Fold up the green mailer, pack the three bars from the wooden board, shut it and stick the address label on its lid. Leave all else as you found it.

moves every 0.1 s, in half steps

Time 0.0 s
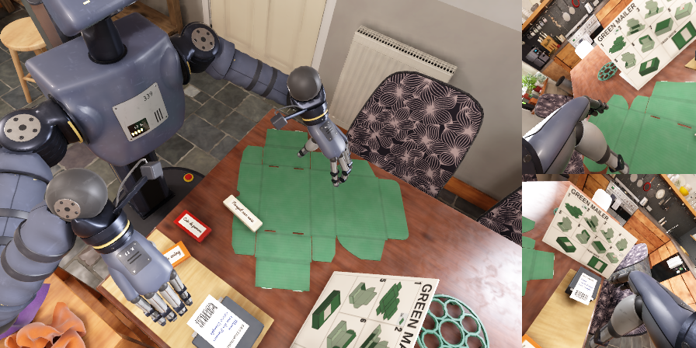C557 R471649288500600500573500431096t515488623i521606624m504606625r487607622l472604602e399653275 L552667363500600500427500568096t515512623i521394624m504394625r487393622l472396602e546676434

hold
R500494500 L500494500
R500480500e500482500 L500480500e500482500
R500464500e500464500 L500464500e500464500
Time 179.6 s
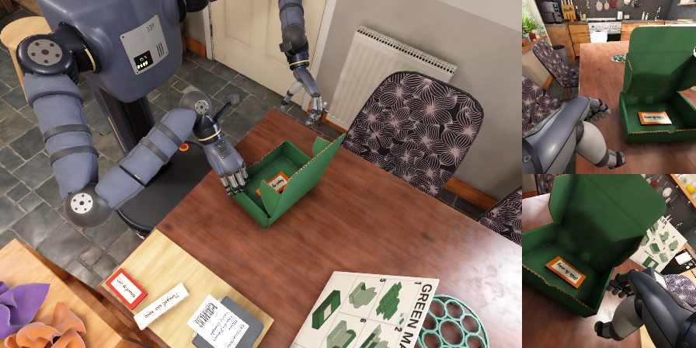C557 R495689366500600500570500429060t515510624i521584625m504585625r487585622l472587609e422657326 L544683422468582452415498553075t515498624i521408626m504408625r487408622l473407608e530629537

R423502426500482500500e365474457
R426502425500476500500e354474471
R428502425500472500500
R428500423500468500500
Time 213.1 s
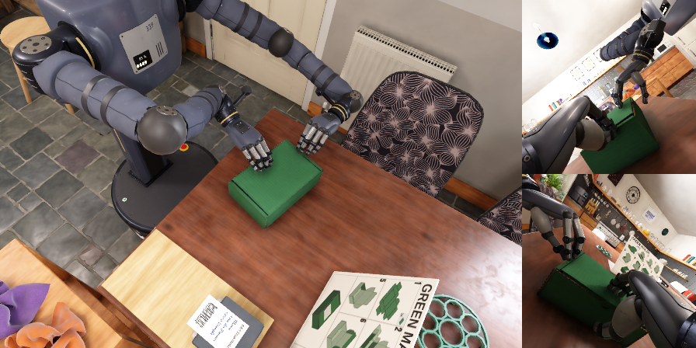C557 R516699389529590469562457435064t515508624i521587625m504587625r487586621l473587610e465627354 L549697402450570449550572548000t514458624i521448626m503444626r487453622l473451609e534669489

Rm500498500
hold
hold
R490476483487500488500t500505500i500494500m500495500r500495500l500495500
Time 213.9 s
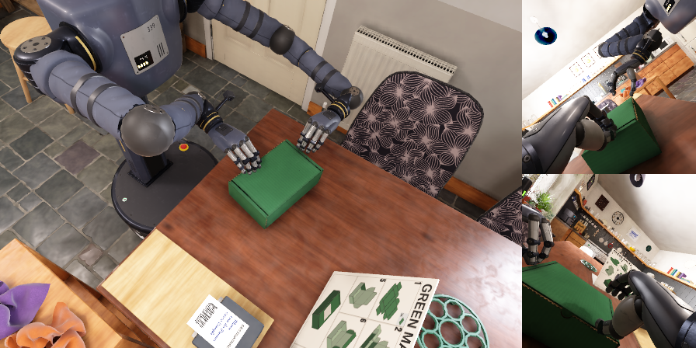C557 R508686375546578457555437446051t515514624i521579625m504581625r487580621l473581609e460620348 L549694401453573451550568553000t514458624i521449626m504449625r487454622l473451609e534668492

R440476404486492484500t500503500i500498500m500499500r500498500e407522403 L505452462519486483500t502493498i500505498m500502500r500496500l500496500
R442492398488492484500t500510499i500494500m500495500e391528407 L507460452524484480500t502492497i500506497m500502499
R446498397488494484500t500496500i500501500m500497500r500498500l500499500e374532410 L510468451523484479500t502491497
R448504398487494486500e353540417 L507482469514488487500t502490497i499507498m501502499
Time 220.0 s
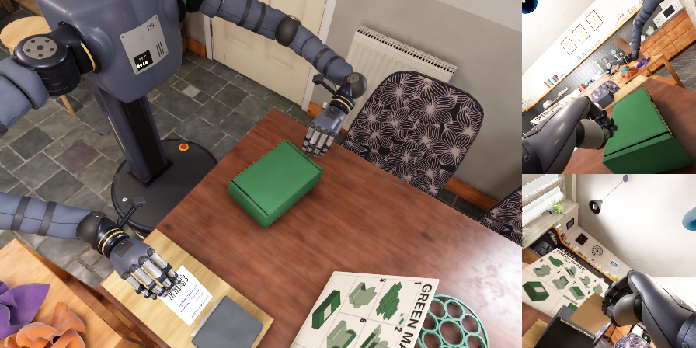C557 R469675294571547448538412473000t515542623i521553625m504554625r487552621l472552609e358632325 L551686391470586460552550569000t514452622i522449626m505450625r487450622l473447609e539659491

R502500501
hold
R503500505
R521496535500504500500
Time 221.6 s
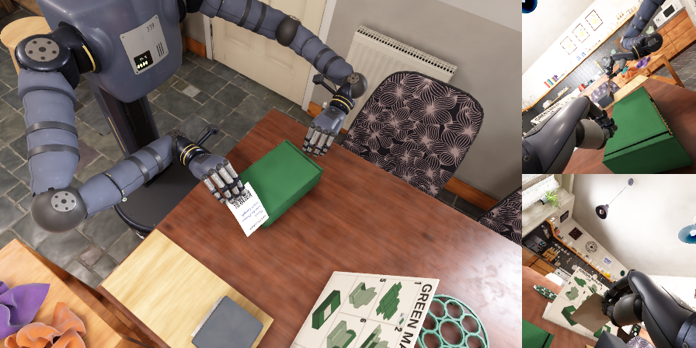C557 R504671347562547437533412467000t515542623i521553625m504554625r487552621l472552609e419651323 L551686391470586460552550569000t514452622i522449626m505450625r487450622l473447609e539659491

R558500581500504500500e568586561
R561502580e561586569
R561504578e553582577
R561504578e547578584
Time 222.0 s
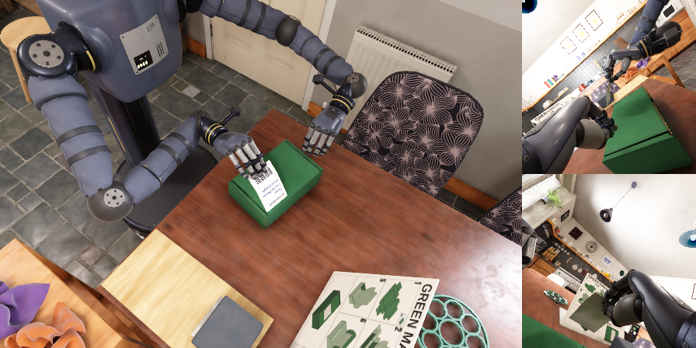C557 R517672364560547436532412466000t516542623i521553625m504554625r487552621l472552609e433669338 L551686391470586460552550569000t514452622i522449626m505450625r487450622l473447609e539659491

R556506572e538572586
R535520545e511558563
R510532515e484544535
R495538503
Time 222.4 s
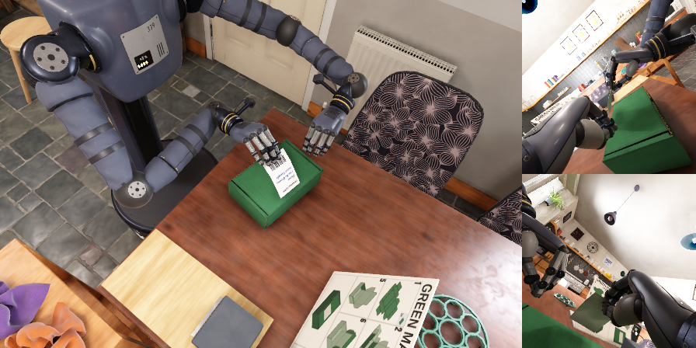C557 R525676374560547436532412466000t516542623i521553625m504554625r487552621l472552609e436682352 L552686392470586459551550569000t514452622i522449626m505450625r487450622l473447609e539659491

R490540506
R491538510502500501500
R490534512503500503500 L497500497
R488534513505500505500 L482502476
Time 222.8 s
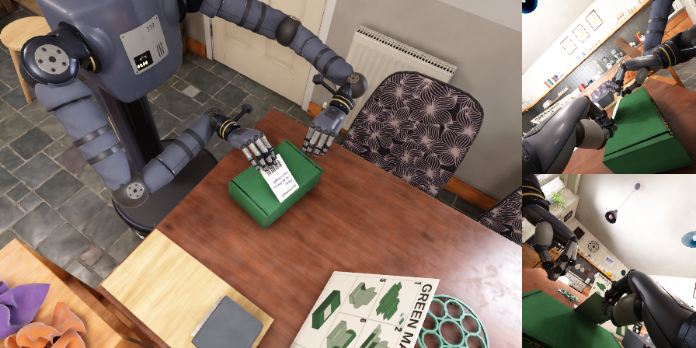C557 R523684376560548436533412465000t516542623i521553625m504554625r487552621l472552609e433686354 L551686391470586459551550569000t514452622i522449626m505450625r487450622l473447609e539659491

R486534513507500506500 L468506453
R487536511508500509500 L460508443
R489532509508500509500 L458506442
R494520507 L459510447e495506465
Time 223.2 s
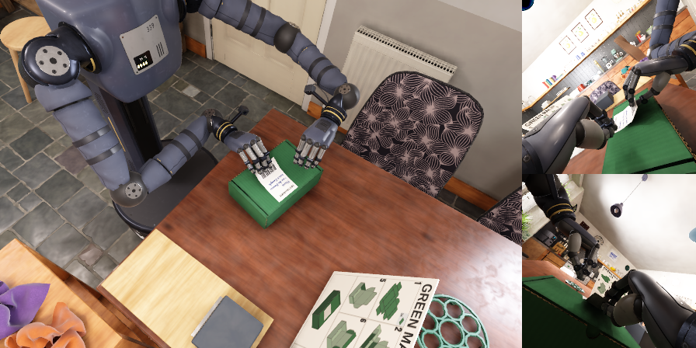C557 R520692379557555439538416460000t516542623i521553625m504554625r487552621l472552609e430689356 L543687380470587460552550569000t514452622i522449626m505450625r487450622l473447609e538661484

R499506504502500501500 L458514449e495504467
R499500502502500501500 L457520453
L458524457
L474526476
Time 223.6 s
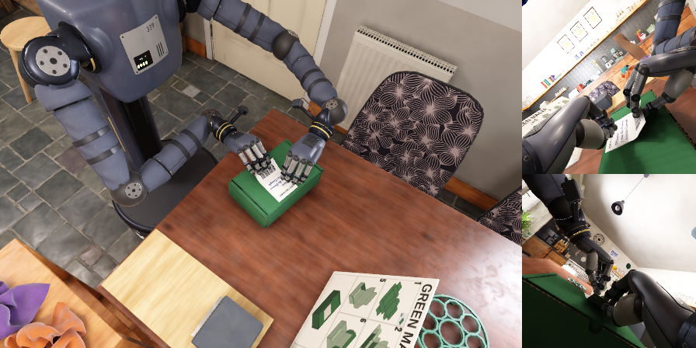C557 R520693379557556440538417459000t515542623i521553625m504554625r487552621l472552609e430690357 L534691369470587460552550569000t514452622i522449626m505450625r487450622l473447609e536663477

L491524493
Rt499507498i499493498m500496499 L500522500
L500522500
L499528502t505477487i497520491r500504500l499502500
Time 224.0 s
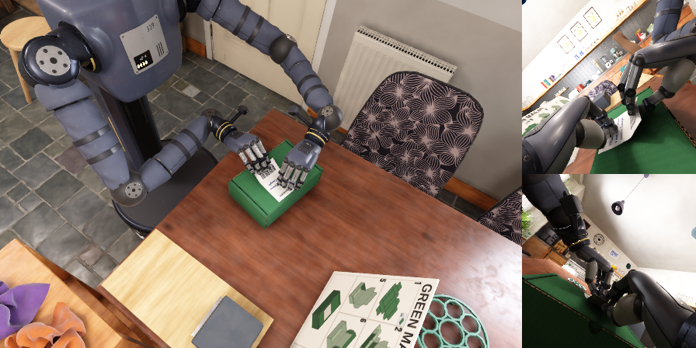C557 R520692379557556440538417459000t515541623i521553625m504553625r487552621l472552609e430690357 L533695368470586459551551569000t514452622i522449626m505450625r487450622l473447609e534666476

Rt500509497i500493497m500496498l500498500 L499532502t504482491i497517493m500507497l500504500
L499532502t503487494i498514494m499506497l500504500
Lt503492497i499512496m499504499
Lt502498499i498508497m500503499
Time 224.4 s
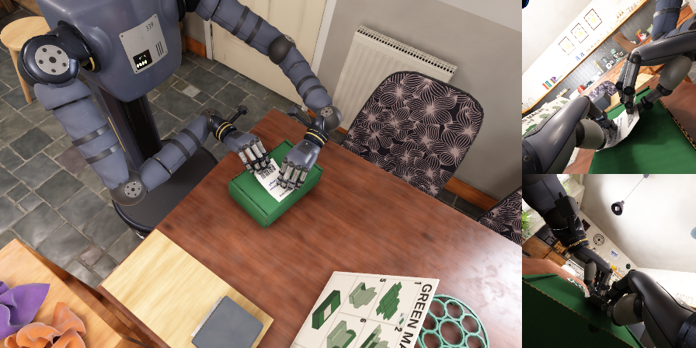C557 R520692379557556440538417459000t515541623i521553625m504553625r487552621l472550609e430690357 L533696369470586458551552568000t513452621i523450626m504449625r487453622l473451609e534666476

Lt502501501i498505498m501503500r500501499
hold
hold
R501498498t500507498i499495498m501497499
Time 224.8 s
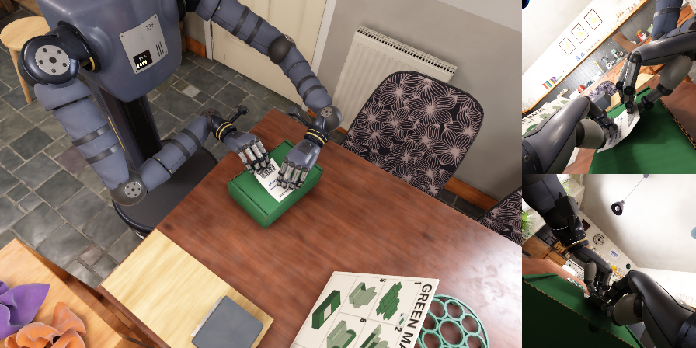C557 R520692379557556440538417459000t515541623i521553625m504553625r487552621l472550609e430690357 L533696369470586457551552568000t514451622i523447626m504448625r487454621l473451609e534666476

R501496498t500502499i500498499m500499499e505494495
R501494498t500499500i500501500m500501500r500501500l500501500
R502494499
Rt500499500i500502500m500502500r500502500l500502500
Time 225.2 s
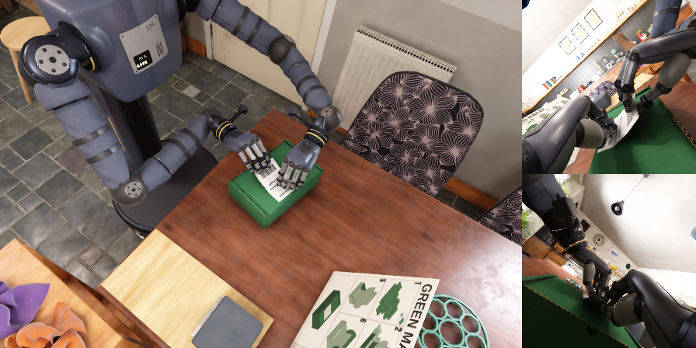C557 R520691379557556440538417459000t515539624i521553625m504554625r487552621l472551609e431689356 L533696369470585457551552568000t514451622i523447626m504448625r487454621l473451609e534666476

Rt500498500i500503500m500503500r500503500l500503500
Rt500492500i500508500m500509500r500511500l500512500
Rt500486499i500512500m500512500l499516500
Rt500485499r500509500l500512500
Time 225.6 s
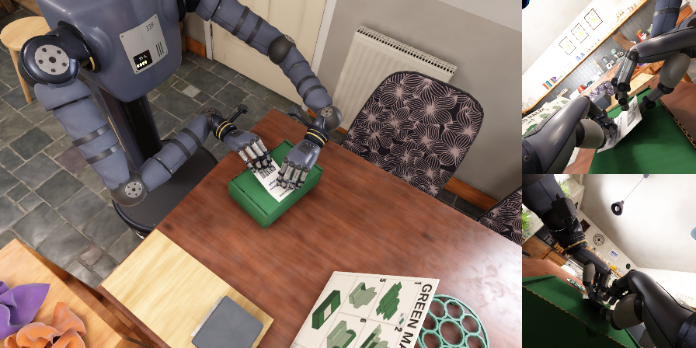C557 R520691379557556440538417459015t515531624i521561625m504562625r487561621l472561609e431689356 L533696369470585457551552568000t514451622i523447626m504448625r487454621l473451609e534666476

R500500500t499488499r500506501l500508500
Rt499492500i500502501
Rl500503500
Rt499497500r500501500
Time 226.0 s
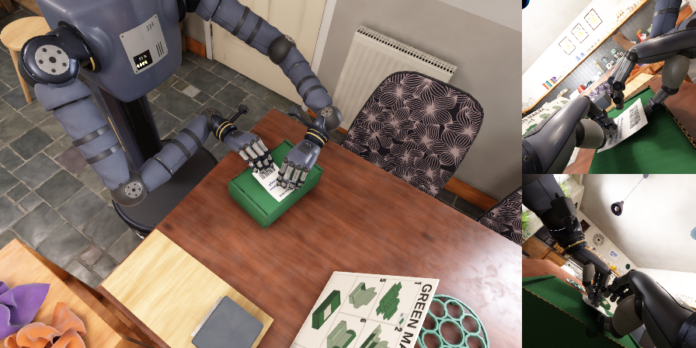C557 R520691379557555440538417460032t515520624i521567625m504567625r487567622l472569609e431689356 L533696369470586457551552568000t514451622i523447626m504448625r487454621l473451609e534666476

R499502502t499502500
R497502503t500506501
R491500510t500506501
R486500513
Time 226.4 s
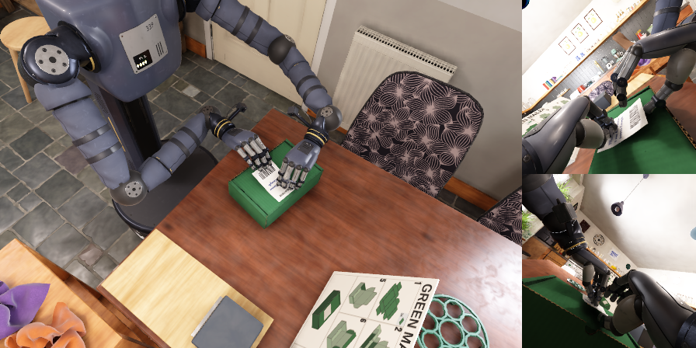C557 R519691381557556440538417459028t515524624i521567626m504567625r487568622l472570609e431689357 L533696369470586457551552568000t514451622i523447626m504448625r487454621l473451609e534666476

R486500513t500502500e490514512
R488500511e485518516
R490502512e487518517
R494502507
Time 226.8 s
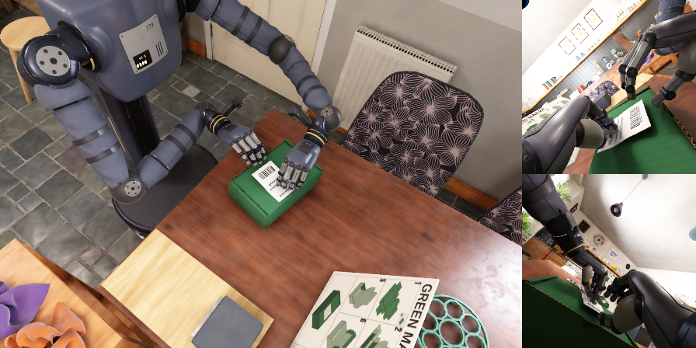C557 R515690384557556440538417459026t515526624i521567626m504567625r487568622l472570609e428693360 L533696369470586457551552568000t514451622i523447626m504448625r487454621l473451609e534666476

hold
hold
hold
R488478484507494506500t500496500i500505500m500505500r500505500l500505500e472506488 L498528499
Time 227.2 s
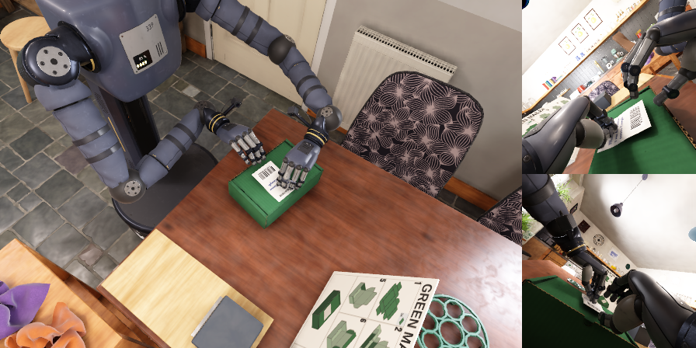C557 R515690385557556440538417459026t515526624i521567626m504567625r487568622l472570609e428693360 L533696369470586457551552568000t514451622i523447626m504448625r487454621l473451609e534667476

R472458465511486512500i500504500m500504500r500504500l500504500e449502467 L499524498
R462468443507478510500t500494500i500506500m500506500r500506500l500506500e429482430 L499520498
R458486428503472505500t500497500i500503500m500503500r500503500l500502500e407460403 L499518498
R457496419503470503500t500495500i500505500m500505500r500505500l500505500e390442398 L498518499
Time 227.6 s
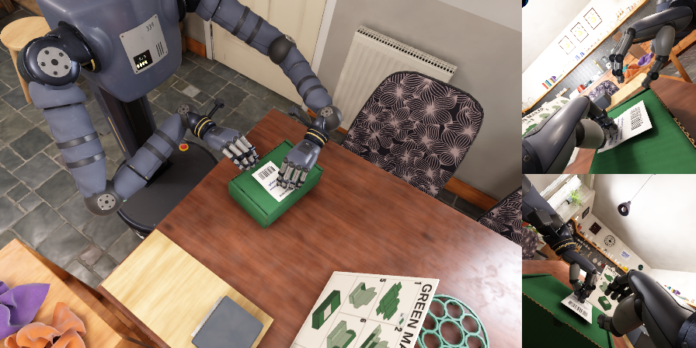C557 R507684375561563452550422462038t515521624i521573626m504573625r487574622l472576609e413689347 L533696368470586458551551569000t514452622i523447626m504449625r487454621l473451609e534666476

R457500417503472503500t500497500i500503500m500503500r500503500l500503500e385428407 L498518499
R457502419503476503500t500494500i500506500m500506500r500506500l500506500e387418422
R456502421503480505500t500497500i500503500m500503500r500503500l500502500e390412440 L496518501
R458502421504484507500t500492500i500508500m500508500r500508500l501505500e398412456 L488518511
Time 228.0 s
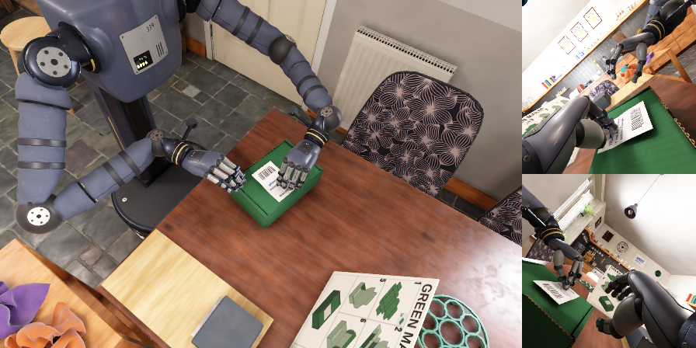C557 R499684360567565464557424470047t515516624i521578626m504578625r487579622l472581609e389672329 L533696368470586458551551569000t514452622i523448626m504449625r487454621l473451609e534666476

R458504421504486507500t500497500i500503500m500502500r500502500l500503500e405412469 L479518521
R456502421504488507500t500490500i500509500m500509500r500509500l500509499 L473518528
R458502428504492507500 L471518529
R475500456503496505500 L473518530e501504534
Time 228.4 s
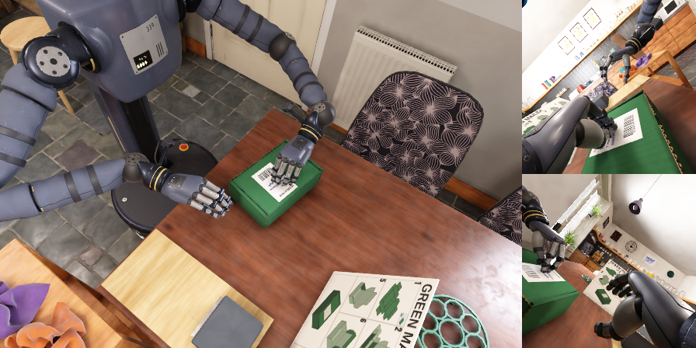C557 R488684342566570473565428474066t515507625i521587626m504587625r487588622l472590609e369654325 L528696373471586458551551569000t513452622i522448626m504448626r487454621l473451609e534667482

Rl500502500 L475518530
L475516530
L473516530504502501500
L473516530
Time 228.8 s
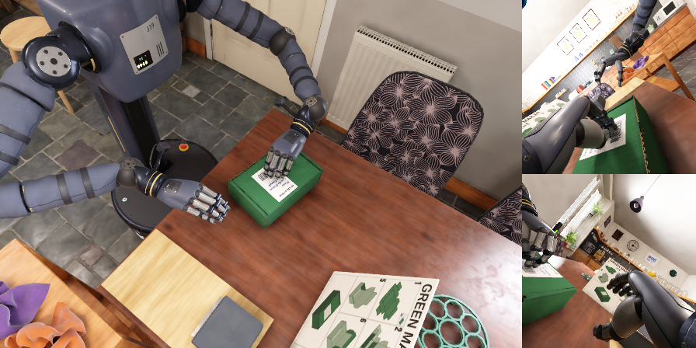C557 R487685340566571474566429474070t515504625i521589626m504589625r487589622l473590609e368652325 L523696378471586458551551569000t513452622i522448626m504447626r487454621l473451609e534668489

L474516526
L482514518
hold
hold
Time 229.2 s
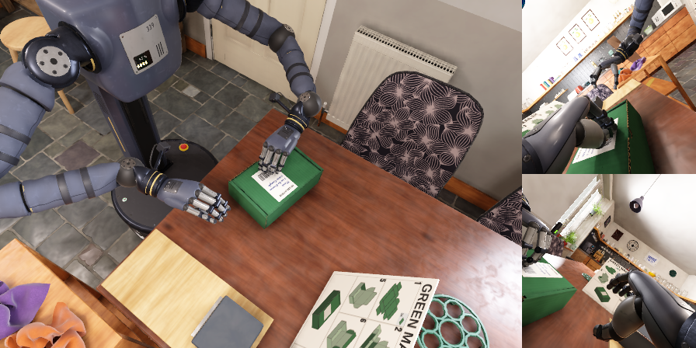C557 R487684340566571474566429474070t515504625i521589626m504589625r487589622l473590609e368652325 L520696381471586459552551569000t513452622i522448626m504447626r487454621l473451609e534668493

L499514504
hold
Lm500504498
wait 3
R499500502
hold
hold
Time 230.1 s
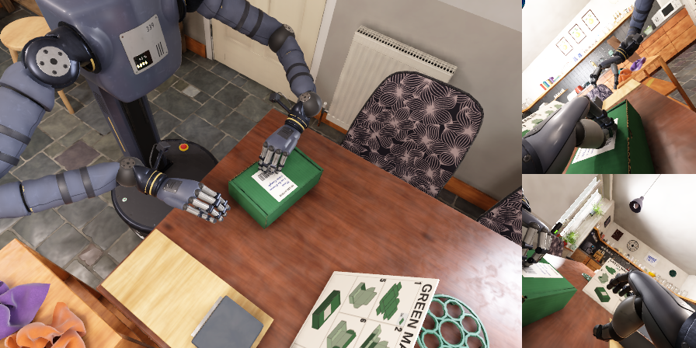C557 R487684340566571474566429474070t515504625i521589626m504589625r487589622l473590609e368652325 L520696382470586459552551569000t513452622i522448626m504447626r487454621l473451609e534668493

hold
L512480516502498501500t502502500i498506498m500503498r500499500l500499500
L531448530502496501500t502505502i498503499m500501499r500495500l499496500e517466530
L554442544500492500500t502513502i500491501m500490500r500489501l499489501
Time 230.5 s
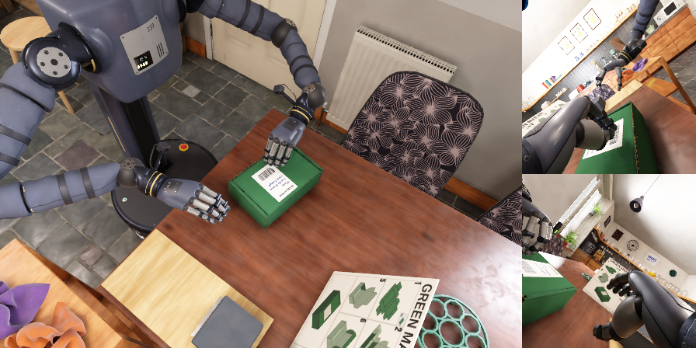C557 R487685340566571474566429474070t515504625i521589626m504589625r487589622l473590609e368652325 L525689386471586459550550570000t513455623i521448626m504448625r487451621l472449609e536665496

L569464557502490501500t502508502i500495499m500495500l500492500
L576480563502488501500t502514501i500490500m500489500r500487501l500486500
L579486564500488500500t500503500i500497499m500498500r500495500l500495499
L579488564500488500500t500510500i500490500m500491500r501492499l500490500e497478547
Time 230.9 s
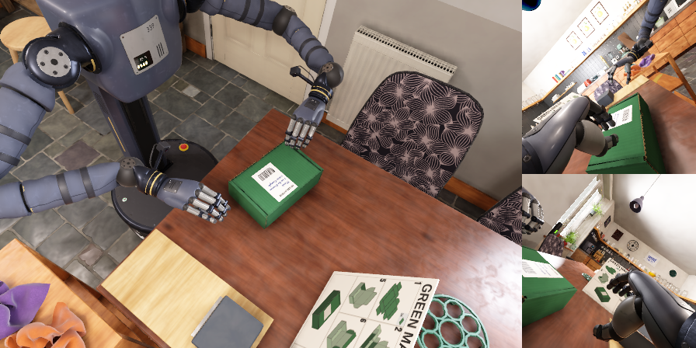C557 R487684340566571474566429474070t515504625i521589626m504589625r487589622l473590609e368652325 L542685399475586456543550575013t515467624i521440625m504439625r487439622l472436609e536660507

L578488564500488500500t500503500i500496500m500498500r500497500l500497500e496478543
L578488564500486500500t500510500i500489500m500490500r500491500l500490500e496482536
L579490564500486500500t500503500i500497500m500498500r500496500l500498500e495486532
L580490562500488500500t500510500i500490500m500490500r500490500l500490500e497484524
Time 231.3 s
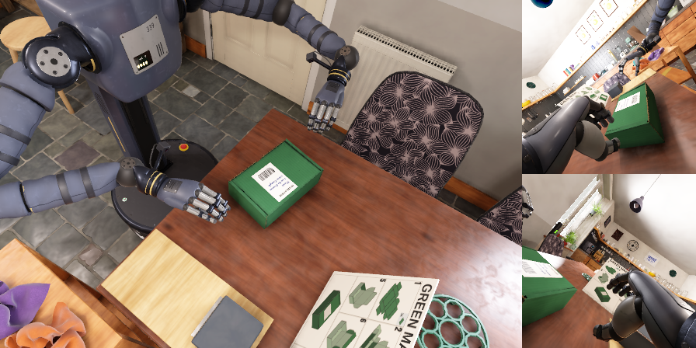C557 R487684340566571474566429474070t515504625i521589626m504589625r487589622l473590609e368652325 L559682413480586454536550579029t515475624i521431625m504431625r488431622l472429609e535656516

L573492558500488500500t500516500i500485500m500485500r500485500l500485500e499486518
L546494536t500520500i500481500m500481500r500485501l500483500e499490510
Lm500486500r500486500l501489499
L500500500
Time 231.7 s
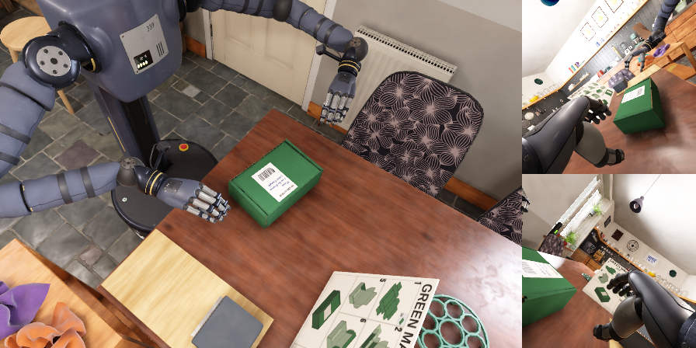C557 R487684340566571474566429474070t515504625i521589626m504589625r487589622l473590609e368652325 L567681420482586453532551580068t515495624i521412626m503412626r487413622l473411609e535654518

Lr500495499l500497499
hold
hold
hold
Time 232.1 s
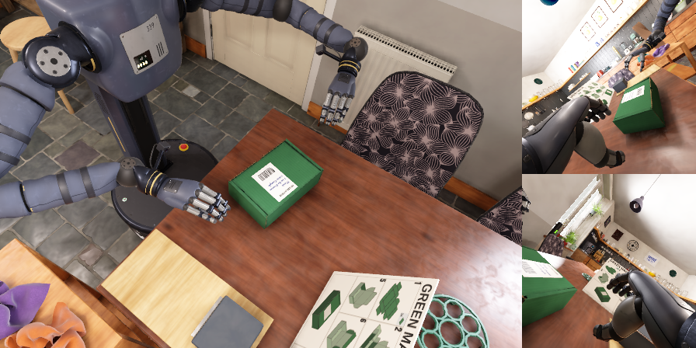C557 R487684340566571474566429474070t515504625i521589626m504589625r487589622l473590609e368652325 L567681420482586453532550580070t515496624i521411626m503411626r487410621l472408608e535654518

hold
hold
hold
hold
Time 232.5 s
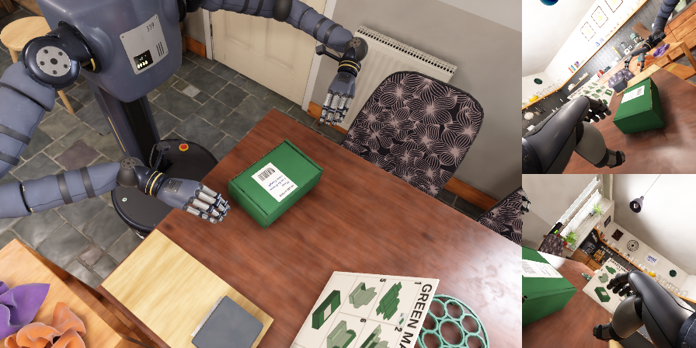C557 R487684340566571474566429474070t515504625i521589626m504589625r487589622l473590609e368652325 L567681420482586453532550580070t515496624i521411626m503411626r487410621l472408608e535654518

done
